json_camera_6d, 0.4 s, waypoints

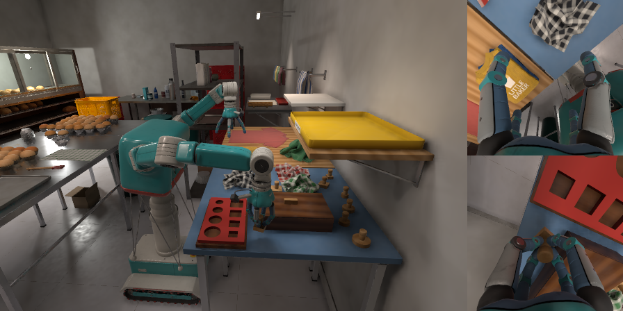R 86 214 775, 1 93 37, 43 -34 84, 13, tips 0 -13 123, 13 0 123, 0 13 123, -13 0 123. L -16 -125 1235, 2 93 38, -9 38 -92, 126, tips 0 73 123, 73 0 123, 0 -73 123, -73 0 123. Base. Camera 567, -2 -93 -38
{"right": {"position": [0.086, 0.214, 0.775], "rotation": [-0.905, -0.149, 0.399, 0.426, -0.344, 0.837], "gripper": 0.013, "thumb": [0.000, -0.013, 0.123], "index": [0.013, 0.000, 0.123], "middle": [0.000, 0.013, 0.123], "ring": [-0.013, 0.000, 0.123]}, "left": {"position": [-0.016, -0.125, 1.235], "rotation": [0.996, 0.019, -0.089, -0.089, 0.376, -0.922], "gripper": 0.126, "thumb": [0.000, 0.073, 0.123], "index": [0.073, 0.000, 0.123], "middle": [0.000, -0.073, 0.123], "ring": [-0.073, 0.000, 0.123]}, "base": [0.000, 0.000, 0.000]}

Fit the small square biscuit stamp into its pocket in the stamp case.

{"right": {"position": [0.036, 0.204, 0.803], "rotation": [-0.984, -0.055, 0.169, 0.177, -0.378, 0.909], "gripper": 0.000, "thumb": [0.000, -0.001, 0.117], "index": [-0.006, 0.000, 0.112], "middle": [0.000, -0.005, 0.113], "ring": [0.003, 0.000, 0.113]}, "left": {"position": [-0.016, -0.125, 1.235], "rotation": [0.996, 0.018, -0.090, -0.090, 0.376, -0.922], "gripper": 0.126, "thumb": [0.000, 0.073, 0.123], "index": [0.073, 0.000, 0.123], "middle": [0.000, -0.073, 0.123], "ring": [-0.073, 0.000, 0.123]}, "base": [0.000, 0.000, 0.000]}
